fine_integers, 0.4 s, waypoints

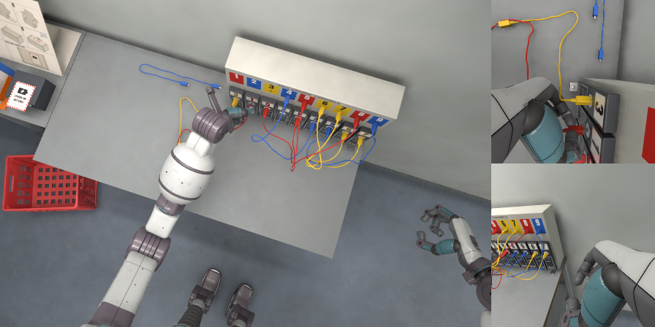R 652 -403 263, -9 59 -80, 100 5 -7, 13, tips 24 35 133, 26 82 135, 9 55 93. L 794 207 130, 69 -56 -46, 23 -44 87, 1, tips 23 -42 133, 27 -69 137, 9 -56 79. Base. Camera 463 57 1286, 14 7 -99, 43 -90 -1
65154,-40254,26252,-18014,-18527,-5226,1294,2441,3480,13313,2572,8178,13511,878,5450,9299,79359,20659,12982,19963,7155,6624,74,2349,-4159,13337,2705,-6915,13664,880,-5632,7881,0,0,0

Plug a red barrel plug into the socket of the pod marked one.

65140,-40265,26267,-18016,-18528,-5229,1306,2449,3486,13313,2530,8251,13487,798,5418,9285,80055,20777,12968,19980,7139,6626,0,2596,-5625,12678,3038,-5406,12767,882,-5631,7895,7,4,2
